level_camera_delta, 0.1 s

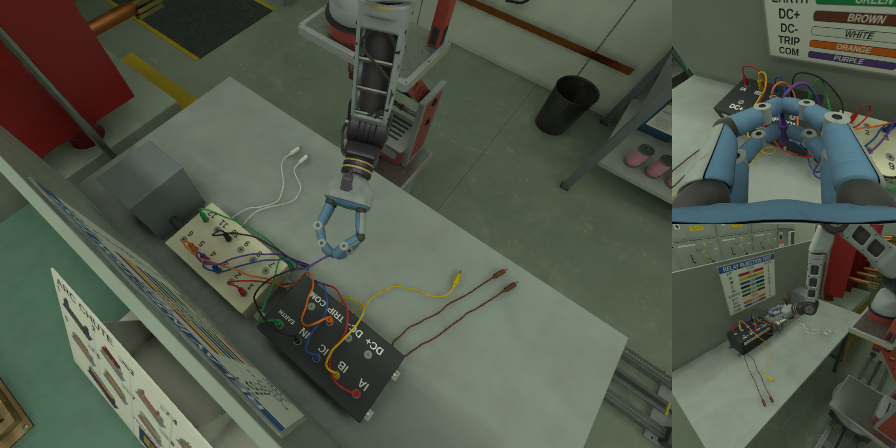R 1 606 249, -28 40 -87, -95 0 30, 0, tips 19 -6 143, 18 3 142, -18 10 144, -18 -11 145. Base. Camera 830, 1 89 45, 100 -1 0

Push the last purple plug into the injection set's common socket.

R489502476485511510500t499525483i500465472m500458469r500543469 B500500500
